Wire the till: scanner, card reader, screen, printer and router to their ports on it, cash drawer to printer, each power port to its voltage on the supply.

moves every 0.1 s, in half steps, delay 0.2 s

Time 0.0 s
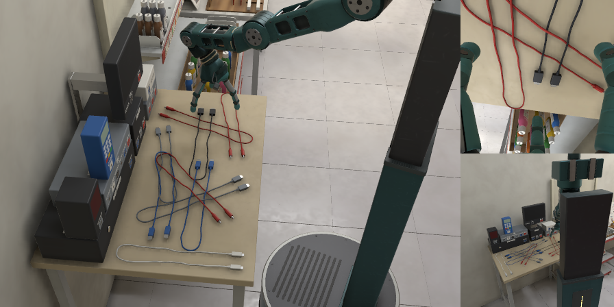C543 R491779614500600500408500540148t500416653i573542653m427542653e526696587

hold
R495502504509502501500
R487504510522506500500
R480506514534510499500
R477502518545514499500
R479496517552518501500
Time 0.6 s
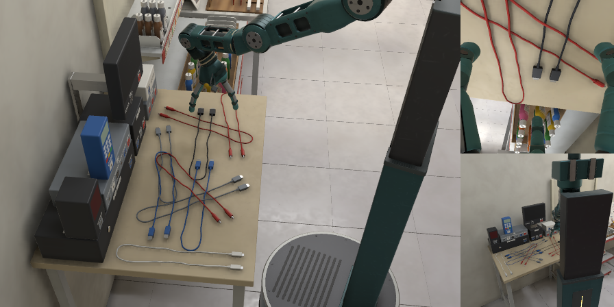C543 R489779615500600510410496542148t500416653i573542653m427542653e526698586

R483484516559524502500
R488474513563528507500
R491462510567532512500
R500452506569536517500
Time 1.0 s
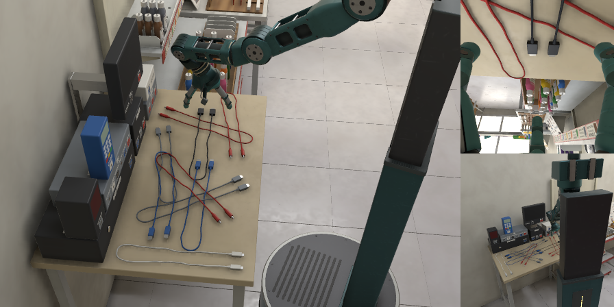C543 R485777620504589546416478550148t500416653i573542653m427542653e525702577

R504442500570536524500
R511432496568536531500
R516424491564536537500
R523418488562538542500
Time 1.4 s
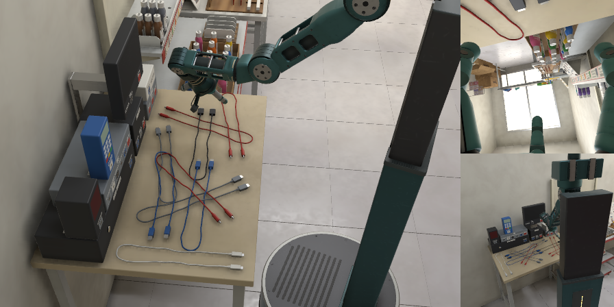C543 R485766622511558581434443550148t500416653i573542653m427542653e529710567

R526412485562536546500
R530406479559534550500
R535400475556532553500
R541396473555532556500
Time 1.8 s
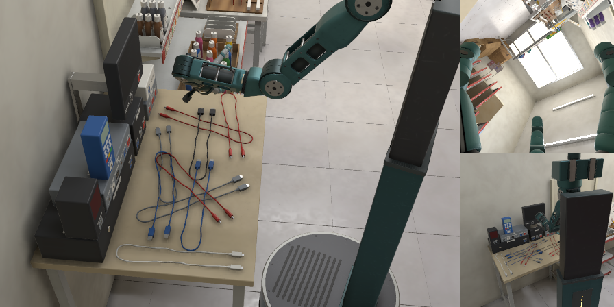C543 R490747620522523595468410529148t500416653i573542653m427542653e536718559

R542392470554532558500
R545390467551532562500
R547388466549530562500
R550388463547530563500
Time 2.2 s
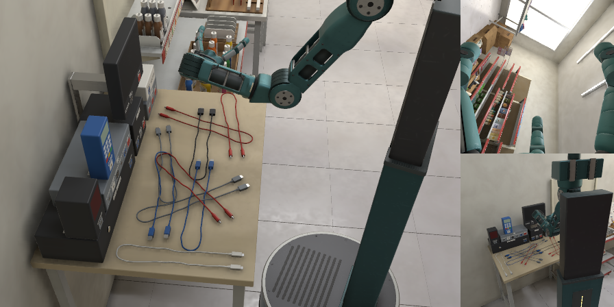C543 R499725613539499592511401495148t500416653i573542653m427542653e542722554

R552388462545530564500
R553388459541532565500
R554388457539532566500
R556388456538534567500
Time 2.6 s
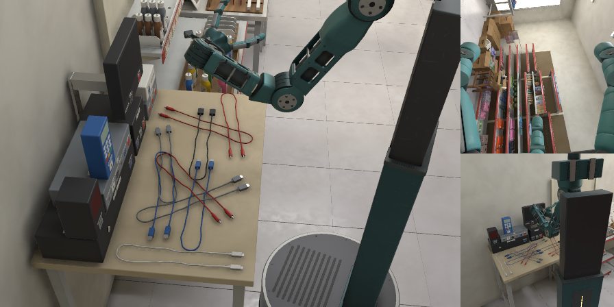C543 R510702605560494580548422459148t500416653i573542653m427542653e543723550

R558392455535536566500
R558396455529538568500
R559400455525540568500
R559404455521542569500
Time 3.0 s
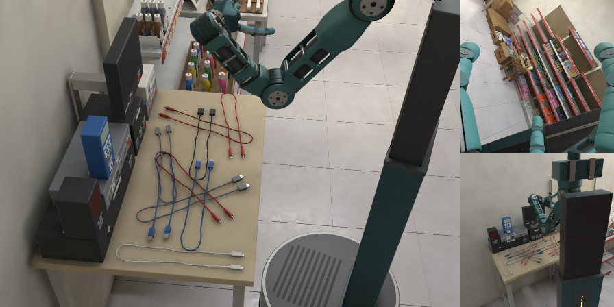C543 R523680595577510563562464430148t500416653i573542653m427542653e535718548

R559410453515544569500
R559418453509546570500
R558426455503546568500
R558430457500546569500
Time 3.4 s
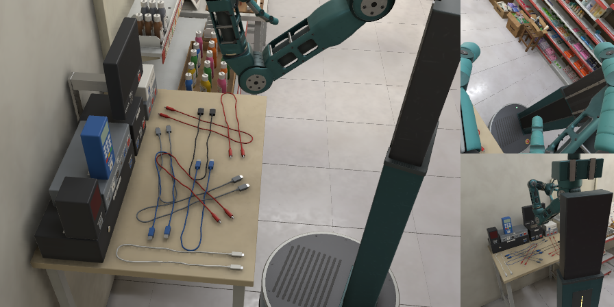C543 R535663585579543543546503411148t500416653i573542653m427542653e520704546

R557438460495544569500
R553446461493544568500
R539462474492534551500
R519480488495518526500
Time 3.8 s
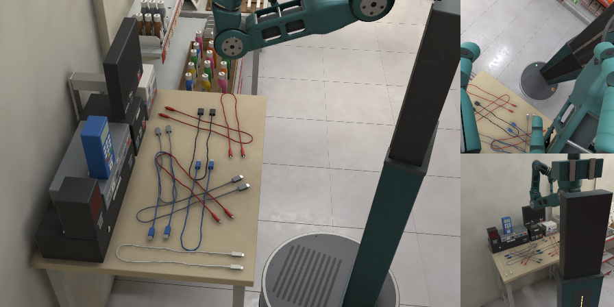C543 R545651575558579519510517402148t500416653i573542653m427542653e504677546

hold
hold
hold
R497500499499498498500
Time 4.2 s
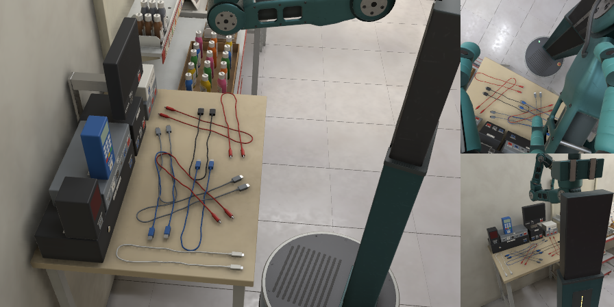C543 R549648572544589511495515401148t500416653i573542653m427542653e500661548

R490504496501486497500
R477508492505472496500
R462512485508456493500
R450516477510448492500
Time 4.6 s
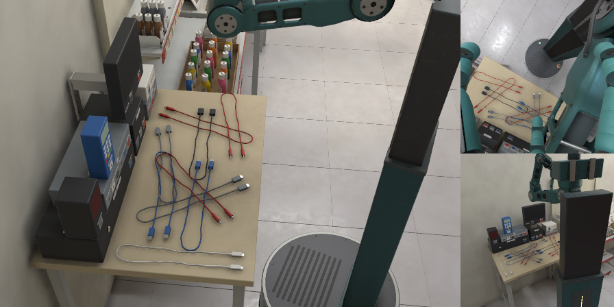C543 R547648572545588514502515401148t500416653i573542653m427542653e500662547

R442520467512438491500
R439524460512432491500
R439526451514430492500
R440526442515428494500
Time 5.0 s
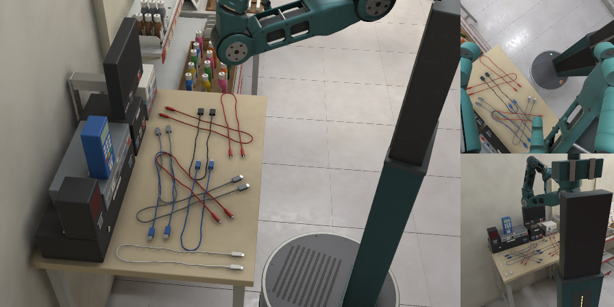C543 R536652568540584538540521411148t500416653i573542653m427542653e504670529

R440528431515424494500
R443532422515424494500
R447534411515424494500
R454534406516424496500
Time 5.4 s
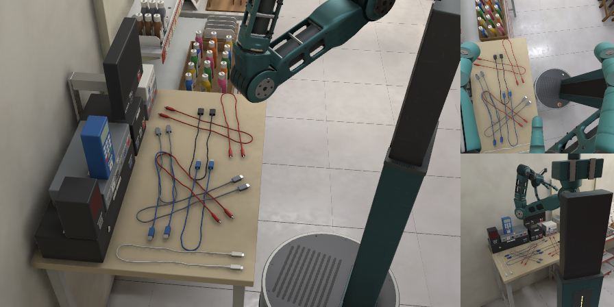C543 R523657556518576562580525446148t500416653i573542653m427542653e517681508

R462534399514424497500
R471534395513426495500
R479534394513428495500
R485534394514430497500
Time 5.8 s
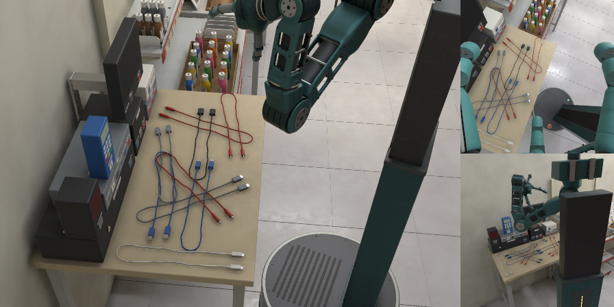C543 R512664536484569571597525498148t500416653i573542653m427542653e536693495

R493532395512434497500
R499530401510438498500
R505526410511442500500
R507524420509450501500
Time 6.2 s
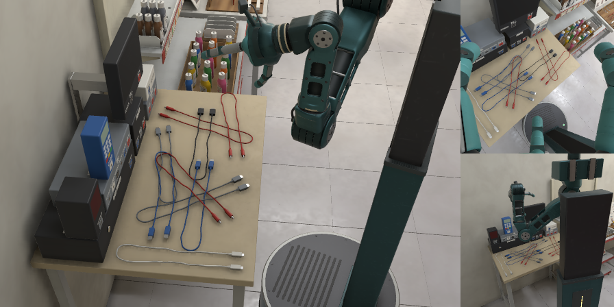C543 R509671514452563562586520547148t500416653i573542653m427542653e553703491

R508520434507460501500
R509514451504468500500
R505508474503482501500
R501502491502494499500
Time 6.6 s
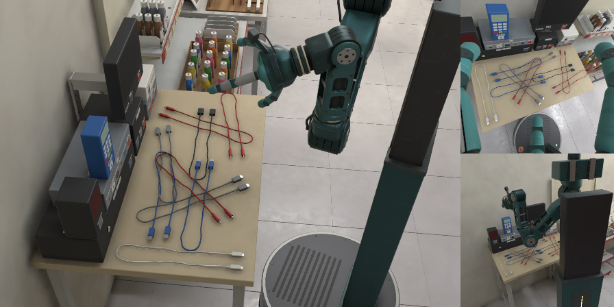C543 R510675498434558547566516574148t500416653i573542653m427542653e562709493

hold
hold
hold
hold
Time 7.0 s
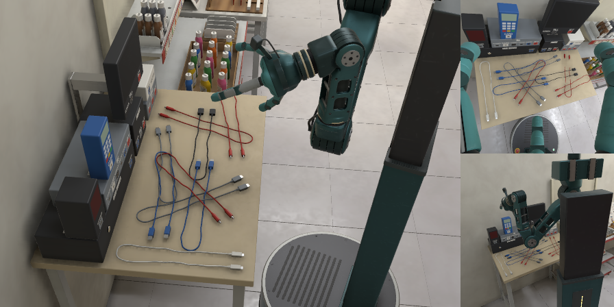C543 R510676495431558544562515577148t500416653i573542653m427542653e564710493

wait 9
R494506502514496499500t500505500i495497500m505497500
R488512503532492498500t500511500i491495500m509495500
R483520505548490496500t500511500i490494500m510494500
R479524506558488494500t500509500i491495500m509495500
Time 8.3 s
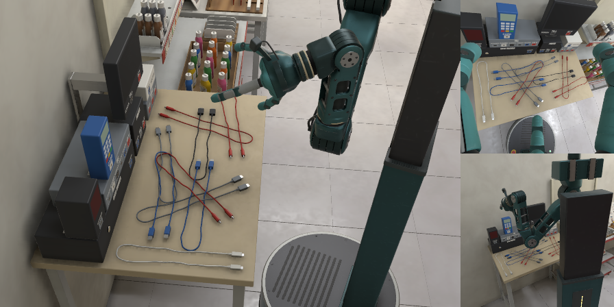C543 R509676495431556546561509579144t500419653i570540653m430540653e564710494

R475530508567486490500t500506500i491495500m509495500
R471534507573482488500t500505500i491495500m509495500
R468538511576480485500t500505500i491495500m509495500
R464540512577480482500t500507500i491495500m509495500
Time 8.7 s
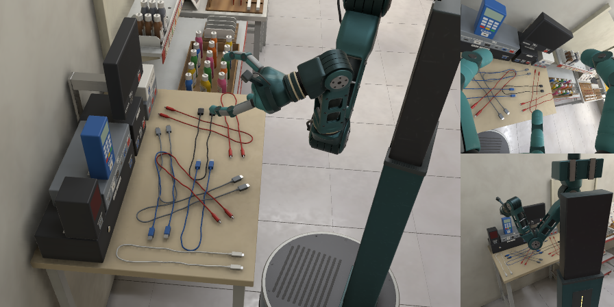C543 R504681497429536560553471580118t500431653i558533653m442533653e565715499

R463544515578480480500t500508500i490494500m510494500
R461548516577480478500t500508500i490494500m510494500
R462552517576480476500t500508500i490494499m510494499
R461552520575480472500t500508500i490494494m510494494
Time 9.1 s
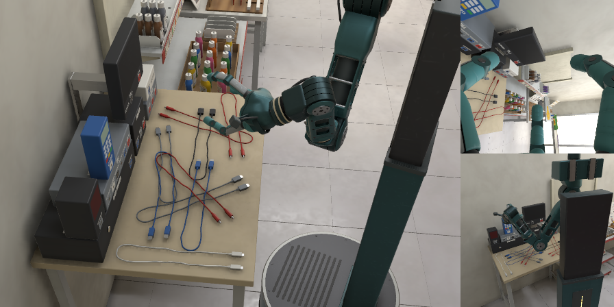C543 R497689500423512563535426557095t500440653i546527653m454527653e565721508

R461556520576480469500t500508500i490494489m510494489
R461558520573478467500t500509500i489494486m511494486
R461562522572478465500t500512494i490494490m510494490
R462564524571478461500t500512489i491495494m509495494
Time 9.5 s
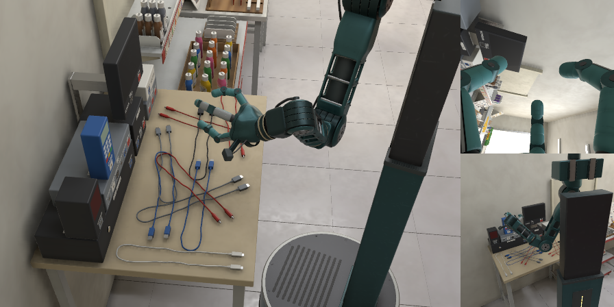C543 R489700504415496553512401512067t500450653i532519645m468519645e566726518

R464566523570476459500t500511487i492495498m508495498
R467568524569476457500t500511489i491495499m509495499
R469568525566476454500t500510494i495497500m505497500
R471570525563476453500t500507498i495497500m505497500
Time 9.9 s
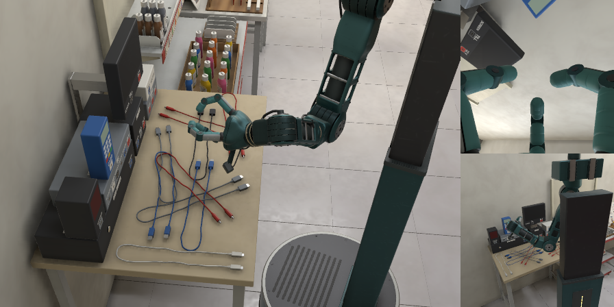C543 R481713508407499537486408463039t500465641i522512637m479512637e567728525

R474570526561476452500t500505500
R476572527559476448500t500505500i497498500m503498500
R481570527556476447500t500506500
R483568526554476446500t500506500
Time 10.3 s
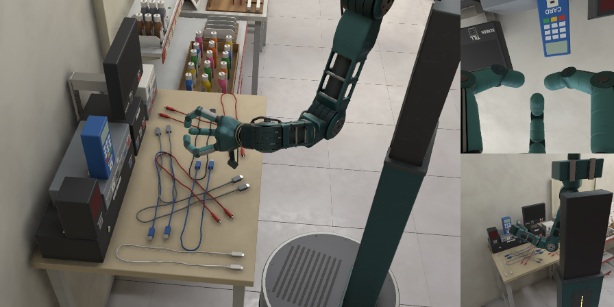C543 R475728513405518524470442424024t500475637i516509637m484509637e568730530

R487566527551474445500t500505500
R489564526549474444500t500502498i497498498m503499498
R493562526547474445500t500502500i500500499m500500499
R495558526544474444500t500501500i501500500m499500500
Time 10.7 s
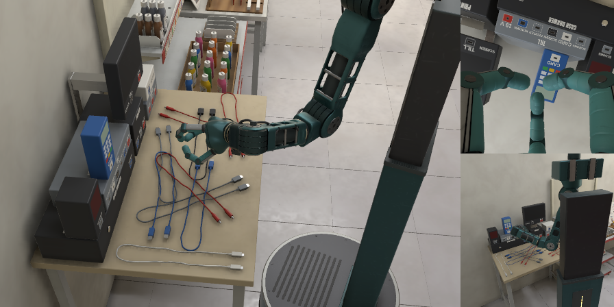C543 R472743519413546519472487405018t500482637i514508637m486508637e566730532

R500556526542472442500
R502552525538472444500
R503548525537472446500
R504544522534472450500
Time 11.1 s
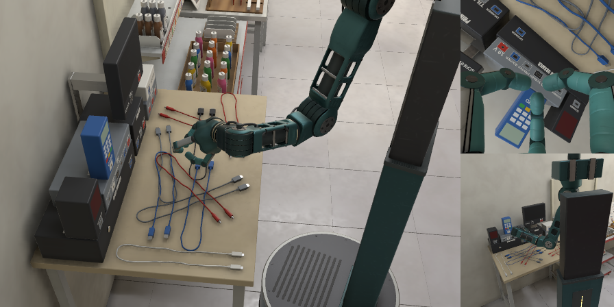C543 R472756524434572522493524403017t500483637i514508636m486508636e562729532

R508538520530474451500
R507534519527474455500
R509530518525476460500
R509526516521480466500
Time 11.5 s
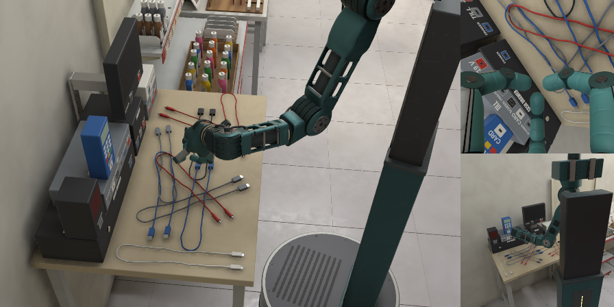C543 R473765529458586530523542412017t500483637i514508636m486508636e558727531

R507518512515484473500
R506512509511488478500
R504508505506492489500
R501502502
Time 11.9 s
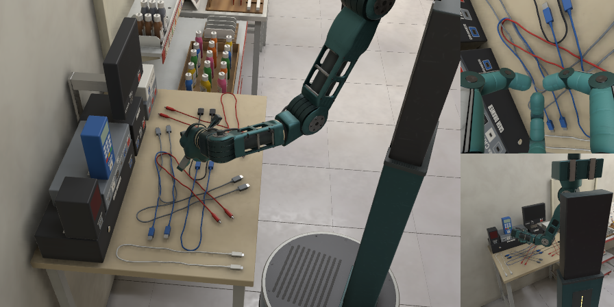C543 R475770532474589537545545423017t500483637i514508636m486508636e555726531

R500500500500500500500
hold
B501500499
B508500490
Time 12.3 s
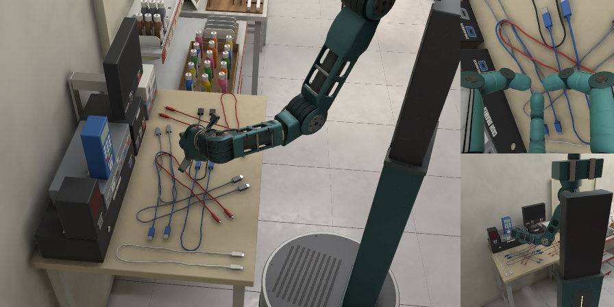C543 R476770533476589538548545425017t500483637i514508636m486508636e555726531

B521500474
R497502503 B536499455
B547497440
R489506511 B553497432
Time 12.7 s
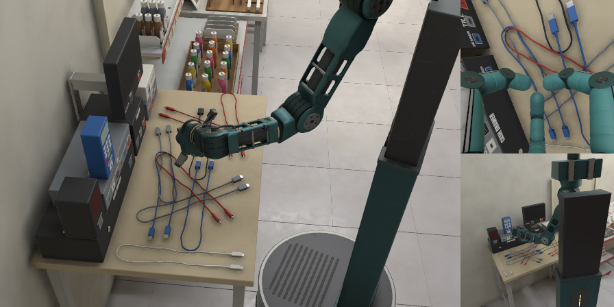C543 R472770540477589539545546423017t500483637i514508636m486508636e551726534

B553497435
B548497442
B538498452
B524499470
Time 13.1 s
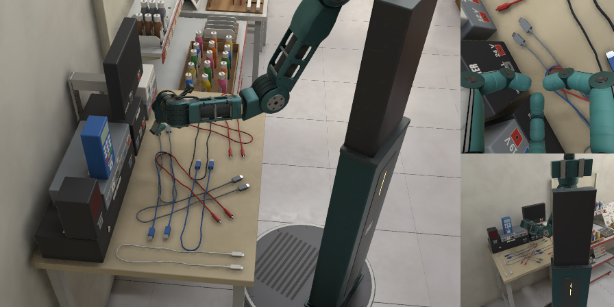C543 R453771576486590542530545416017t500483637i514508636m486508636e533726553

R506496493
R504496490
hold
hold
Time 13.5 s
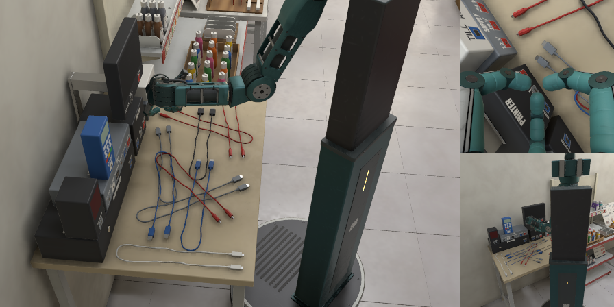C543 R449771591489590543524544414017t500483637i514508636m486508636e524726565

hold
R496504506
hold
hold
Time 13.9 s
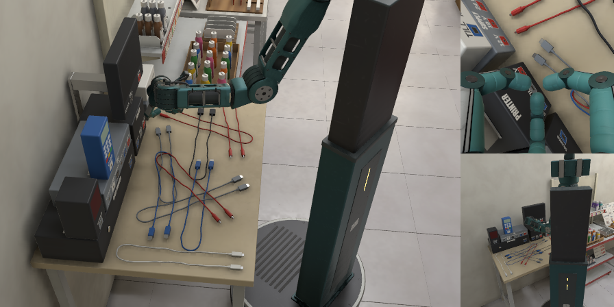C543 R450770589488589543524545414017t500483637i514508636m486508636e525726564

hold
R501500497
R500512500e500512500
R499528503e500528500
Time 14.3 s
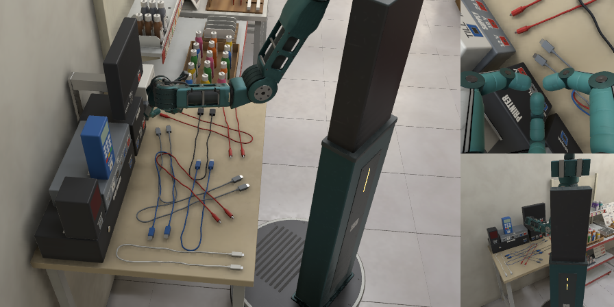C543 R450770589489589543524545414017t500483637i514508636m486508636e524726564

R499542503e500542500
R500552500e500546500
R502554499e500546500
R502550499e500544500
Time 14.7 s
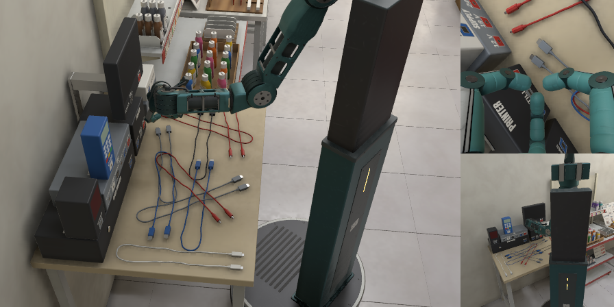C543 R449777590489589543524545414017t500483637i514508636m486508636e524731564

R500544500e500542500
R498542501e500542500
R498540501e500542500
R500540500e500542500
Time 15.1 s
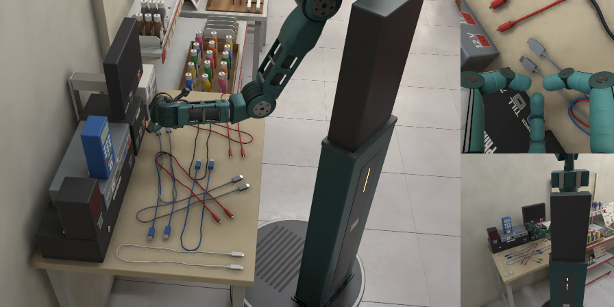C543 R450787590489589543524545414017t500483637i514508636m486508636e524740564

R500530500e500542500
R502516499e500530500
hold
R500500500
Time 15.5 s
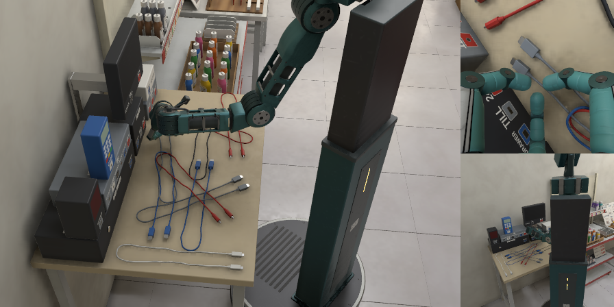C543 R449795590489589543524545414017t500483637i514508636m486508636e524749564

hold
hold
R483510516
R466520529500502500500
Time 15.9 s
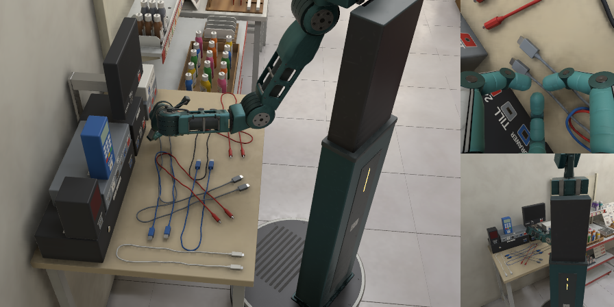C543 R449795590489589543524545414017t500483637i514508636m486508636e524750564

R466528529
R478534520501502502500
R490534508
R499528503
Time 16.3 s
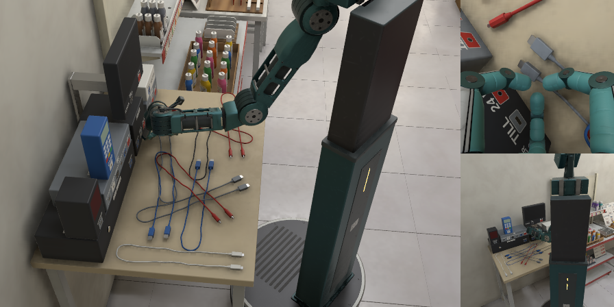C543 R444799594489589544523545414017t500483637i514508636m486508636e519748565

R502522499
R502518499
R500516500t500503500i499499501m502499500
R500516500t500505500i497498501m504498501
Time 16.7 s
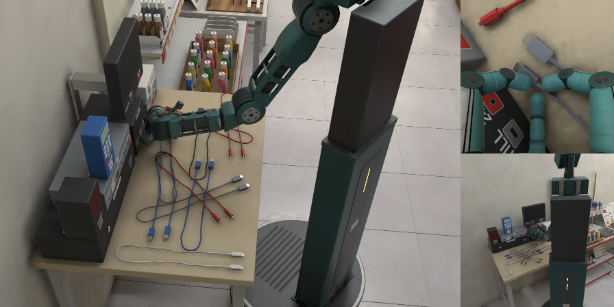C543 R443803595489589544522546414016t500483637i514508636m486508636e517747565

Rt500505500
Rt500505500i496498500m504498500
Ri496498500m505497500
Rt500504501i496498500
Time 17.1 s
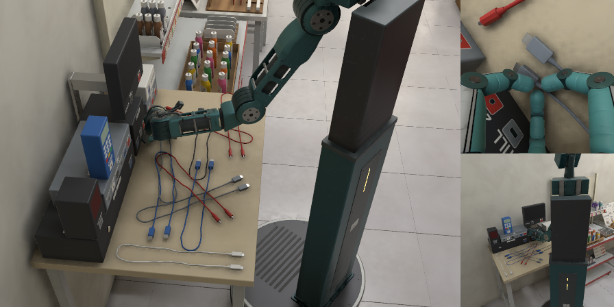C543 R443803595489589544522545414010t500487636i512507636m489506637e517747565

Ri498499500m504497500
Ri501500500m501500500
Rt500504500
hold
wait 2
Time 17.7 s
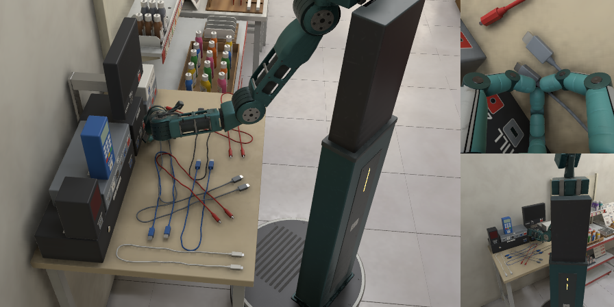C543 R443803595488589544522546414006t500489636i511506637m492505637e517747565

hold
hold
Rt500502499i495497497m506497496
Rt500509493i486492489m515492487
Rt500515488i479488480m522487478
Rt500515489i478487478m523487475
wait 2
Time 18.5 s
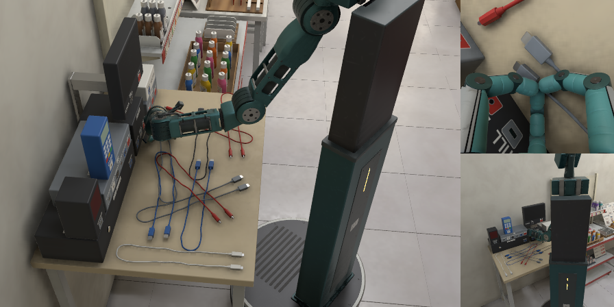C543 R443804595489589544522546414001t500493633i510506635m493504636e517747565

R500512500i478487478
R500510500
R498506501
R498504501
R501498502
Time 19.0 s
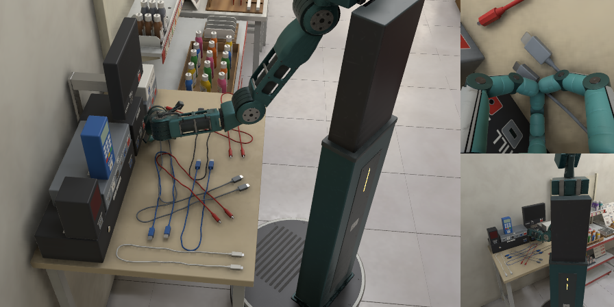C543 R444803595489589544522545414001t500493633i510506636m493504636e517747565

R509490501
R515482500t500514490
R519474499i478487477m524486475
R519470499
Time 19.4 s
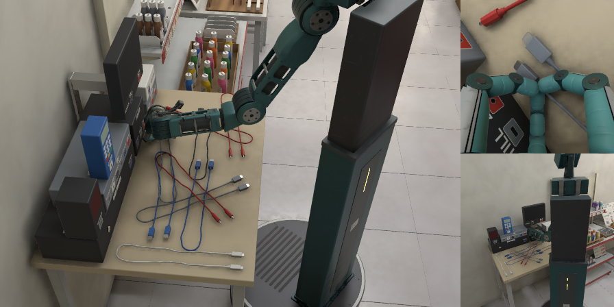C543 R444802595489589544522545414001t500493633i509505636m493504637e518748565

R513478499t500514489
Ri477487476m525486474
hold
hold
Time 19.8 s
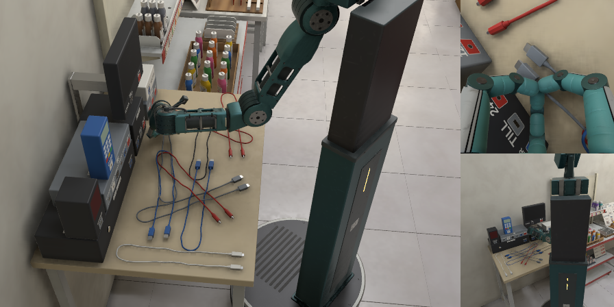C543 R447797595488589544522545414000t500493634i509505636m493504637e523750566

hold
R507490484502492499500t500515488
R513480467501482497500
R516474442501468497500
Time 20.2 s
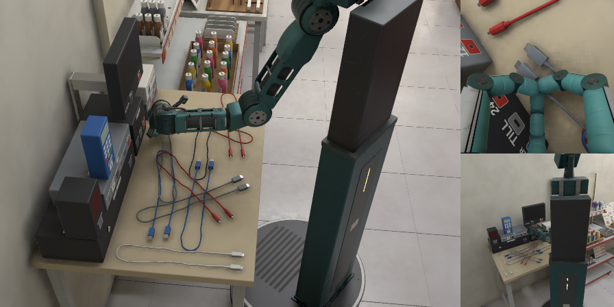C543 R447797595489589544522545414000t500493634i509505637m493504637e523750566

R515472425500458496500
R513470404500446496500m526485473
R510468395501438497500
R506468386502432499500
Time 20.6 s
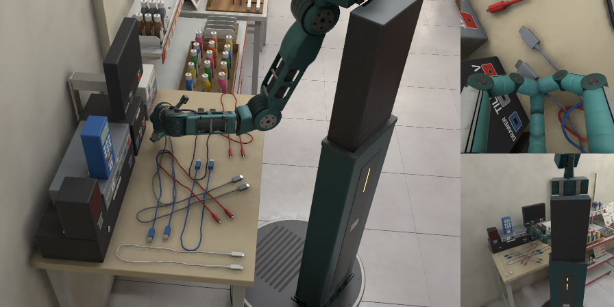C543 R450792584482589542540545420000t500494634i509505637m493504637e530753564

R504466382503428501500i477487475
R497464380504428505500
R491462385504430509500
R483464393503436512500
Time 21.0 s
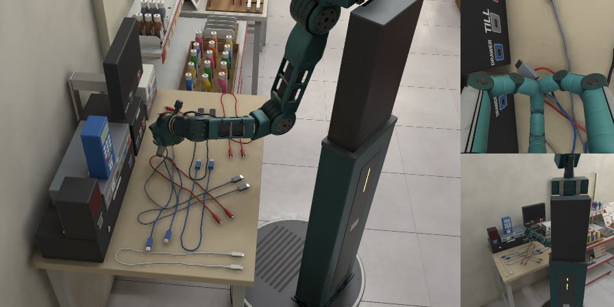C543 R450785561465589531572546448000t500494634i509505637m493504638e541755563

R479466405503444514500
R473470422501456513500
R466476442500466511500
R461488468499480507500
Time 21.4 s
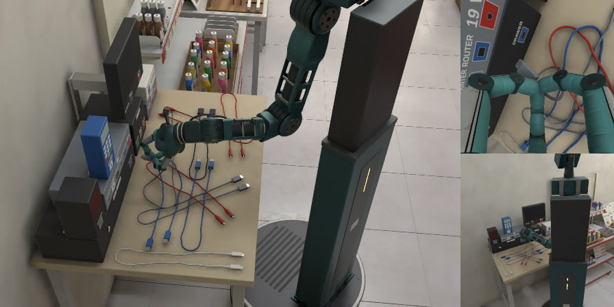C543 R447778538448584514584553487000t500494634i509505637m493504638e544756563

R462496491
R475500502
hold
hold
